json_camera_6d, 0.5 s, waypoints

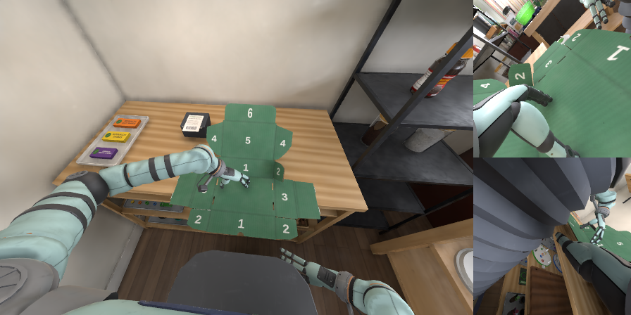R 208 363 502, -15 50 85, -79 -57 19, 23, tips 46 87 62, 22 118 85, 4 127 88. L -8 112 621, 4 60 80, -100 8 -1, 81, tips 12 10 102, 18 -88 105, 3 -91 105. Base. Head 6 46. Camera 1372, -1 -61 -79
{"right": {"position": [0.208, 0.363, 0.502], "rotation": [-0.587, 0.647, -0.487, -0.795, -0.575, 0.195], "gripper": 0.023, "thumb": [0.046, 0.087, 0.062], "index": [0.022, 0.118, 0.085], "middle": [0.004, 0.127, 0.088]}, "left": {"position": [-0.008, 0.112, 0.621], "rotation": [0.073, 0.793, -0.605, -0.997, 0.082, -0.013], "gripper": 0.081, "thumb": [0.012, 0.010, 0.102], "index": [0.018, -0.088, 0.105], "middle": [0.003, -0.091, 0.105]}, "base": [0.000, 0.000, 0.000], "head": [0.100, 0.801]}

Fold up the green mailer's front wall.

{"right": {"position": [0.204, 0.366, 0.505], "rotation": [-0.585, 0.646, -0.491, -0.796, -0.573, 0.195], "gripper": 0.022, "thumb": [0.046, 0.087, 0.063], "index": [0.022, 0.119, 0.083], "middle": [0.004, 0.129, 0.085]}, "left": {"position": [-0.008, 0.117, 0.628], "rotation": [0.075, 0.789, -0.610, -0.997, 0.079, -0.020], "gripper": 0.072, "thumb": [0.013, 0.005, 0.104], "index": [0.018, -0.090, 0.104], "middle": [0.003, -0.088, 0.106]}, "base": [0.000, 0.000, 0.000], "head": [0.102, 0.800]}
